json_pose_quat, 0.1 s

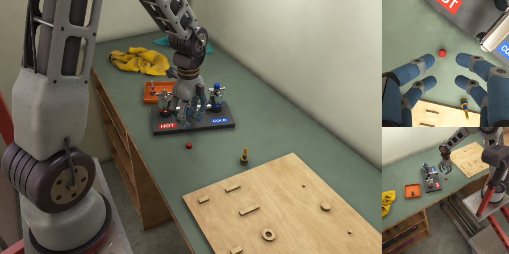R 672 190 110, -1 0 -100, 94 33 -1, 28, tips 18 -22 146, 18 22 146, -18 22 147, -18 -22 147. Base. Camera 348 -484 690, 34 69 -64, 90 -44 -1
{"arm": {"position": [0.672, 0.190, 0.110], "rotation": [0.002, -0.579, -0.815, 0.002], "gripper": 0.028, "thumb": [0.018, -0.022, 0.146], "index": [0.018, 0.022, 0.146], "middle": [-0.018, 0.022, 0.147], "ring": [-0.018, -0.022, 0.147]}, "base": [0.000, 0.000, 0.000]}

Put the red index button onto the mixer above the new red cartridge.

{"arm": {"position": [0.673, 0.167, 0.065], "rotation": [0.000, -0.579, -0.815, 0.003]}}
